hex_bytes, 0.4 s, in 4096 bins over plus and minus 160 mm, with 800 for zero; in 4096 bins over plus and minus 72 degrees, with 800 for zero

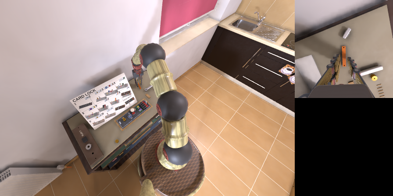R -81 850 706, 0 100 -1, 92 0 40, 26. Base. Camera 905, 0 84 54, 100 0 0

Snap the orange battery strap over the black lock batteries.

82480B81880380080ACE6800800800
